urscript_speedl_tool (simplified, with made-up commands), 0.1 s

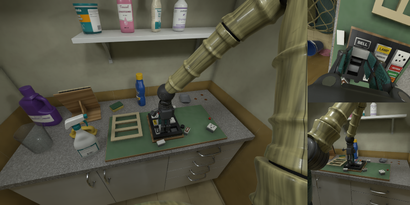R 59 555 493, 0 100 -1, -20 1 98, 44. Base. Head -15 38. Camera 658, 0 61 79, 100 0 0

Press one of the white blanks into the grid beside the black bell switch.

speedl(in_tool([0.002, 0.006, 0.079, 0.00, 0.00, 0.00]), a=5)
rq_move(178)
set_base([0.000, 0.000, 0.00])
set_head([0.00, 0.00])
